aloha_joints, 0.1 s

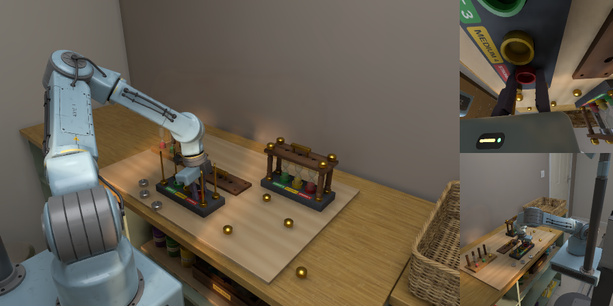R joints -68 62 -67 123 52 56 26, 462 116 53, 4 -20 -98, 99 17 0, 31. Torso joints 570. Base. Camera -135 -514 614, 67 59 -45, 65 -76 -1
[-1.182, 1.082, -1.172, 2.139, 0.902, 0.970, 0.460, 0.43, 0.570, 0.000, 0.000, 0.000]

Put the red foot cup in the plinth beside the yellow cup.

[-1.181, 1.084, -1.170, 2.140, 0.905, 0.969, 0.459, 0.64, 0.570, 0.000, 0.000, 0.000]
